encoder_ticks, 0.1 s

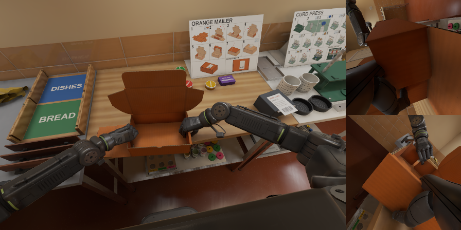R joints 33 48 -59 96 94 -48 -62, 436 -126 15, 3 17 -98, 11 98 17, 6, tips 14 24 104, 17 42 104, 4 44 104, -10 43 103, -24 44 92. L joints 25 51 -62 106 62 -7 -82, 491 108 49, 84 -18 -51, 16 98 -7, 0, tips 13 -34 90, 16 -46 92, 5 -38 52, -9 -36 47, -18 -35 42. Torso joints 823. Base. Head -10 54. Camera 121 -10 624, 58 -10 -81, -17 -98 0
2429,2598,1372,3143,3122,1505,1343,6,14,24,104,17,42,104,4,44,104,-10,43,103,-24,44,92,2332,2627,1347,3249,2750,1964,1112,0,13,-34,90,16,-46,92,5,-38,52,-9,-36,47,-18,-35,42,823,0,0,2048,1935,2663

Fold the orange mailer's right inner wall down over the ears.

2436,2598,1363,3141,3112,1492,1361,0,15,45,97,17,34,101,4,41,103,-10,39,101,-23,42,91,2374,2627,1290,3239,2778,1994,1090,0,18,-53,75,19,-30,80,5,-37,53,-9,-35,47,-18,-34,43,822,0,0,2048,1935,2662
